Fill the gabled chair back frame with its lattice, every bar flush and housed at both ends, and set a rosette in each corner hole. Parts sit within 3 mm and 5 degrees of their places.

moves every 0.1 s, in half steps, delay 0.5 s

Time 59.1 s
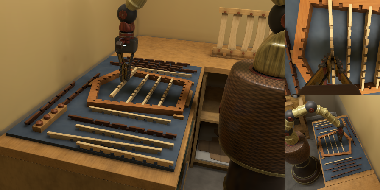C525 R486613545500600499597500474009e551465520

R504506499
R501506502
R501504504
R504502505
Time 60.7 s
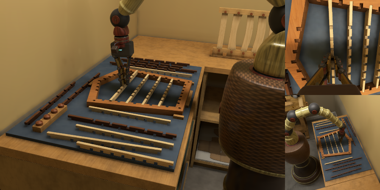C525 R486618545511599497596489474009e546472521

R503504501502500512500
R503504501501500510500
hold
hold
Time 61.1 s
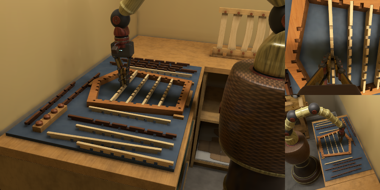C525 R486619545507600498596492474009e547471521

hold
R503498501503500501510
hold
hold
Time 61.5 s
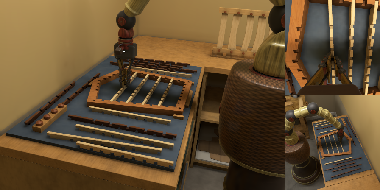C525 R486620545500600498596500474009e549469521

hold
hold
hold
hold
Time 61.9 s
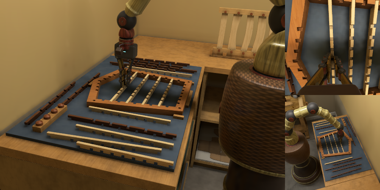C525 R486620545500600499596500474009e549469521

hold
R503490501
R501478502
R491460499
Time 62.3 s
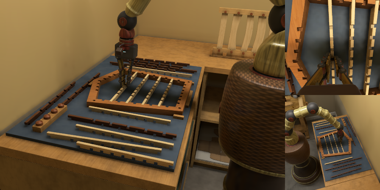C525 R486620545500600499596500474019e549469521

R473446496
R444448488
R409466485
R382486479499498498500
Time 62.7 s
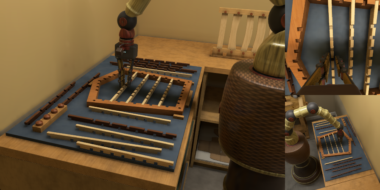C525 R487619545500600500596500474019e550468521

R367498477
R367500477
R375500477
R398500482
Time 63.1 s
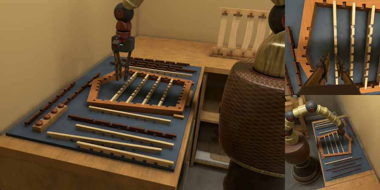C525 R479610544499600500596501474019e548467518

R429500487
R463500495
R487496498
hold
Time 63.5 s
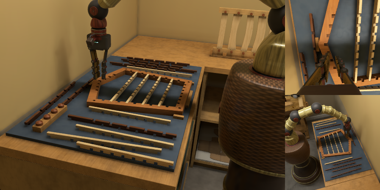C525 R452610540501600500597498475019e534482516

R503496501
hold
hold
hold
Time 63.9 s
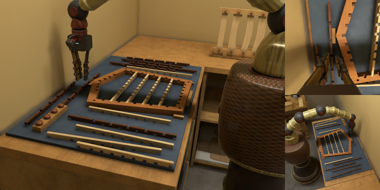C525 R438611537501600500597499475019e529491515

R504508501
R504520499
R504530499500498500500
R502528499
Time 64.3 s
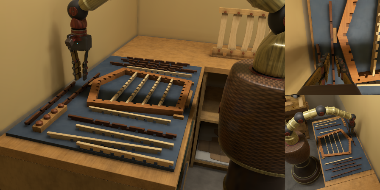C525 R438611537500600500597500475019e529491515

R503526501
R503524501
R503522501
R503520501
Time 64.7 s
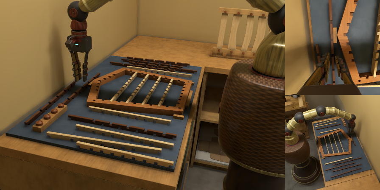C525 R438614537500600500597499475019e528493515

R504512501
hold
hold
hold
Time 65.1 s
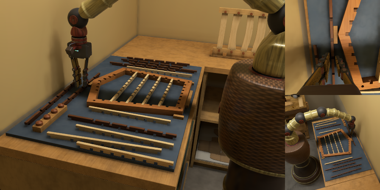C525 R438620537500600500597500475019e526497515

hold
R502498499500500500481
hold
hold
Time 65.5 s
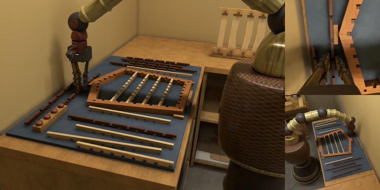C525 R438622537500600500597500475019e526498515

hold
hold
hold
hold
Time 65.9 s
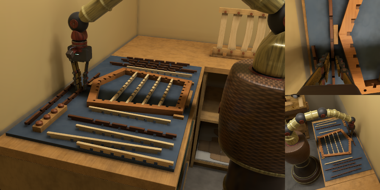C525 R438623537500600500597500475019e526498515

hold
hold
hold
R503488501
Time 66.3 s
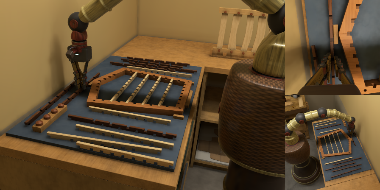C525 R438622537500600500597500475010e526498515

R503476501
R504456501
R510438499498496501500
R525434494500484500500
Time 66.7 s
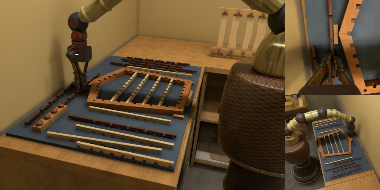C525 R438622537500600500597500475009e526498515

R548448487500468500500
R572470477500454500500
R589484470500442500500
R599494467499434498500
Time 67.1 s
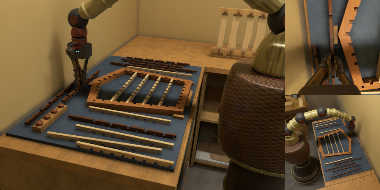C525 R438616537500600500597500476009e528493515

R600498466501432497500
R601498468499432498500
R601496468499432498500
R601496468499432498500
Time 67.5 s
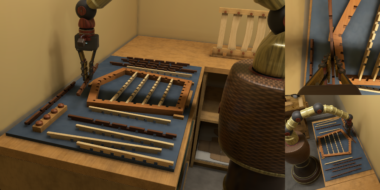C525 R451609532499600500600501506009e536478512

R601496468500432500500
R600498466500432500500
R600498466499432498500
R593504468501438497500
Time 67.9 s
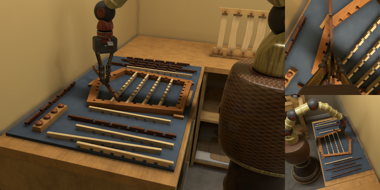C525 R471609525499600500586501551009e546466509

R578514475499446498500
R557520482499462498500
R531518492499480498500
R514510498500492500500
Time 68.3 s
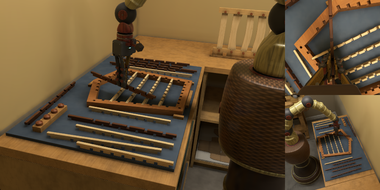C525 R491609518499600500553501585009e556457505

R504502501
hold
hold
R506502498488500502500
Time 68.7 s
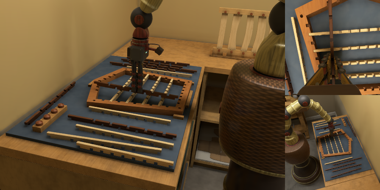C525 R503613514500600500527500596009e560456503

R508508498478500505500
R506514500480500504500
R503512501
R500508500
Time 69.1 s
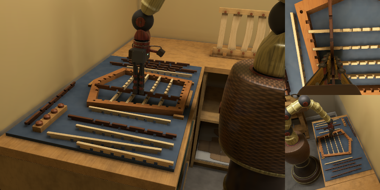C525 R503613514500600500526500597009e560456503

R498502501
R496504501
R496506501
R498508501
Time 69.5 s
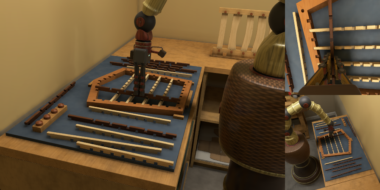C525 R503616514498599489526511596009e559458507

R499504503
R501504502
R501502502
R502502499
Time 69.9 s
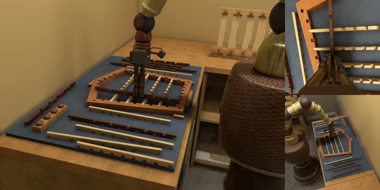C525 R503617514498599489526511596009e558459508

R506502498
R508502499
hold
R509502501
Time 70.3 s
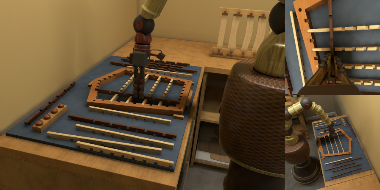C525 R503618514498599489526511596009e557460508

R508502504
R506504506
R504504507
R504504507504500501500
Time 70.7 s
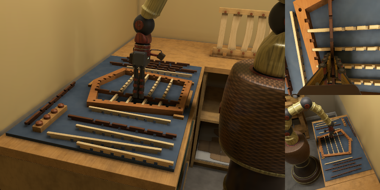C525 R503618514498599489526511596009e558459508

R504504505508500499500
R503504501511498496500
R503506501513498496500
R502506499512498498500
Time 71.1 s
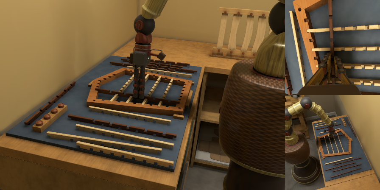C525 R503618514498599488526512596009e558460508

R502504499508500499500
R504500499504500501500
hold
hold
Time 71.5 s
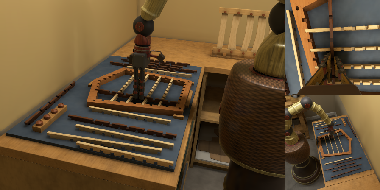C525 R503620514500600495526505596009e556460506

R503496501500500500500
hold
hold
hold
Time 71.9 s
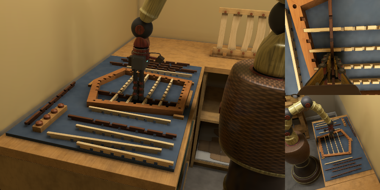C525 R503620514501600499526501597009e555460504

R502496499500500500510
hold
hold
R503498501
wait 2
R503496501
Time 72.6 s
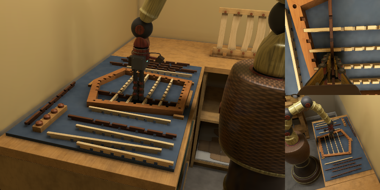C525 R503620514501600499526500596009e555460504

R503488501
R502476499
R498456488
R491442471
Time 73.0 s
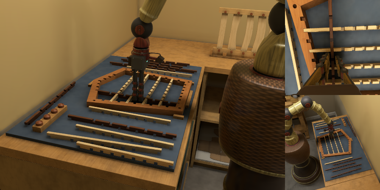C525 R503620514501600499526500597019e555460504

R476448443
R461468416
R455488397
R450494390
R450496388
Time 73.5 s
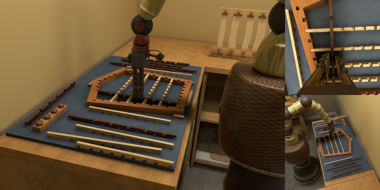C525 R503615512501600499526500596019e559456502

R452498387
R453500391
R455502397
R466504419
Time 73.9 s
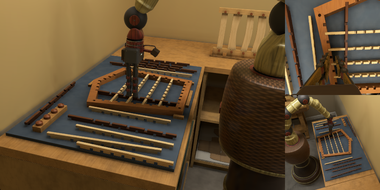C525 R494610495501600500526500597019e556456491

R476502445
R490498474
hold
hold
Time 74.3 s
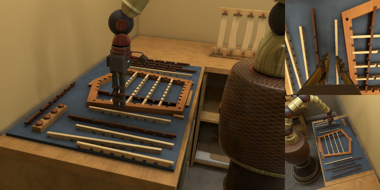C525 R484610473501600501526499597019e551461480

hold
hold
R503510501
R503522501500498500500
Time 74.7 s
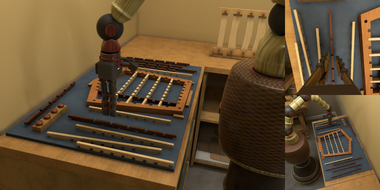C525 R479611463501600500526500596019e549463476

R503528503
R503526501
R503524501
R503524501
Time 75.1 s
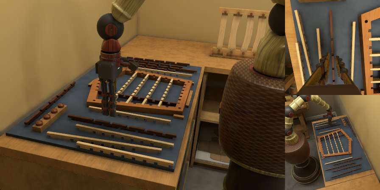C525 R479611463501600500526500597019e549464476

R503522501
R503522501
hold
R503502501
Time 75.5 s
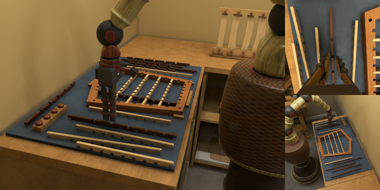C525 R479617463501600500525500597019e546467475

hold
hold
hold
R503498501500500500481
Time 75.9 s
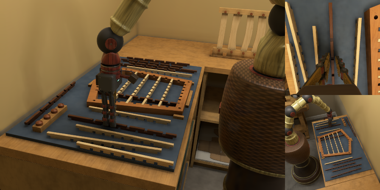C525 R479622463501600500525500597019e544470475

hold
R503496501
hold
hold
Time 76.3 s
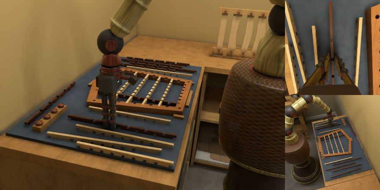C525 R479622463501600500525500597019e544470475

hold
hold
hold
R503490501
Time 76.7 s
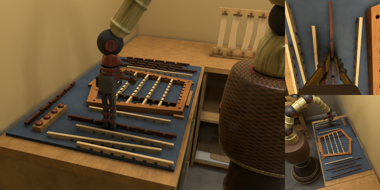C525 R479622463501600500525500597010e544470475

R503478501
R503456503
R503436510
R506432534
